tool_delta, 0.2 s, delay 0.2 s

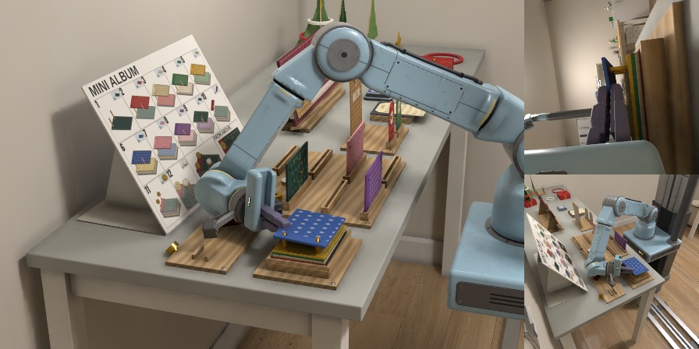R 21 628 1308, 55 2 -83, -9 100 -3, 3. Camera 683, -1 38 93, 100 2 0

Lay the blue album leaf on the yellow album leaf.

R500506500498500500497
